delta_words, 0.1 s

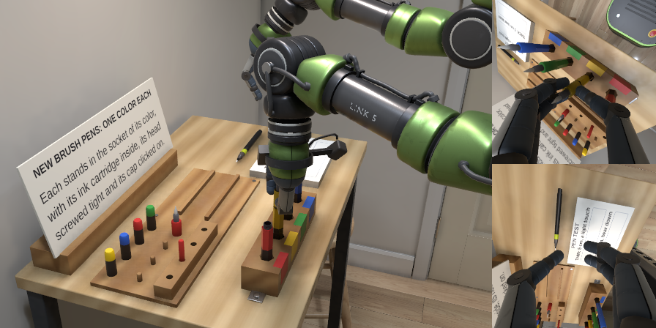R 55 445 1156, 0 100 0, 100 0 -8, 30, tips 0 -24 145, 12 23 147, -12 23 146. L 57 466 767, -4 87 49, 7 49 -87, 8, tips 0 10 145, 12 -15 147, -12 -15 146. Base. Camera 585, 0 47 88, 100 -1 0

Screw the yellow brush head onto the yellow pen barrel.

R right 0 open 1t500500500i500501500m500500500 L left 3 down 1 away 1 cw 36 close 8t500491497i500509497m500508497 B500500500
